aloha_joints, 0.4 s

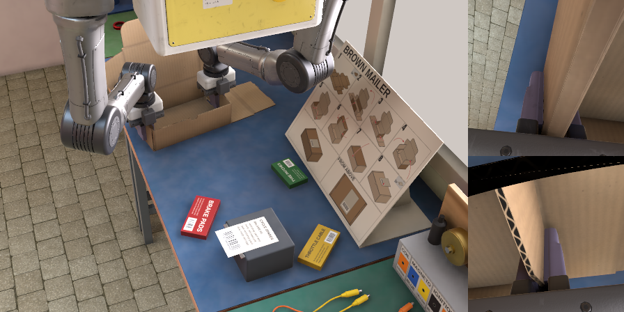R joints 6 0 -22 73 2 -78 11, 396 -110 887, 0 0 -100, 18 -98 0, 2. L joints -1 7 -31 84 6 -80 40, 333 112 888, 0 0 -100, 18 -98 0, 9. Torso joints 668. Base. Camera -941 333 1916, 71 -26 -66, -35 -94 0
[-0.019, 0.127, -0.537, 1.467, 0.099, -1.388, 0.704, 0.10, 0.099, 0.003, -0.387, 1.277, 0.043, -1.369, 0.198, 0.03, 0.668, 0.000, 0.000, 0.000]

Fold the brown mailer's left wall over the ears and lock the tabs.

[-0.020, 0.129, -0.537, 1.475, 0.102, -1.395, 0.703, 0.09, 0.108, -0.003, -0.388, 1.222, 0.042, -1.325, 0.198, 0.05, 0.666, 0.000, 0.000, 0.000]
